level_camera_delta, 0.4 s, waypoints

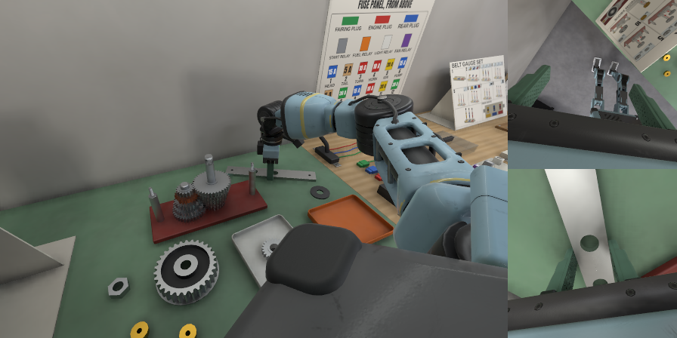R 57 481 649, 0 100 1, -11 1 -99, 44. L -414 94 -107, 0 100 0, 59 0 81, 110. Base. Head -54 36. Camera 493, 0 58 81, 100 0 0

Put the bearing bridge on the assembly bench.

R500500500500500500513 L500500499 B500500500 E500500
